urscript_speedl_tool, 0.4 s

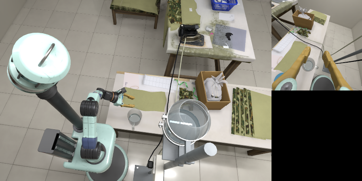R -15 1014 437, 80 60 3, 1 4 -100, 38. Camera 1486, 1 89 46, 100 -1 0

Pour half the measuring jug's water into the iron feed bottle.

speedl(in_tool([-0.049, 0.116, -0.044, -0.47, 0.35, 0.22]), a=5)
rq_move(158)
